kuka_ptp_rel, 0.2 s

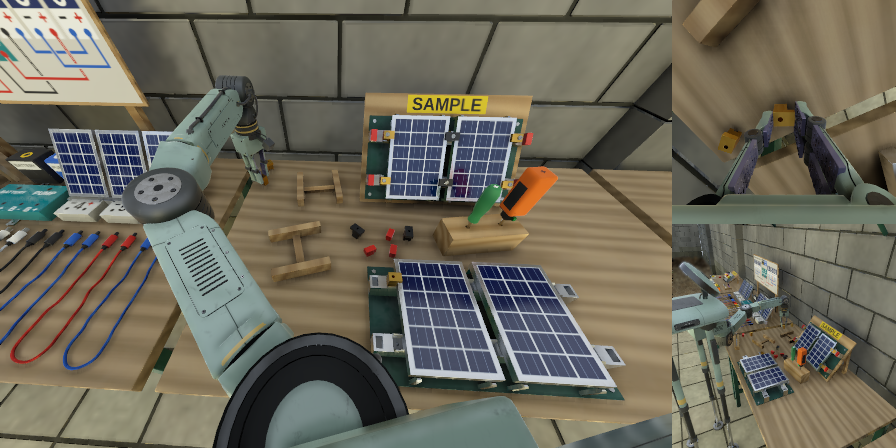R joints -37 100 88 55 -97 -97 -66, 881 107 895, 0 0 -100, -74 68 0, 26. Torso joints 613. Base. Head -11 49. Camera 233 -15 1340, 65 -13 -75, -20 -98 0

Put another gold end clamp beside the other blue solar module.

PTP_REL {A1 0.16, A2 1.89, A3 0.52, A4 -0.49, A5 -1.78, A6 -0.70, A7 0.68}
GRIP(16.0)
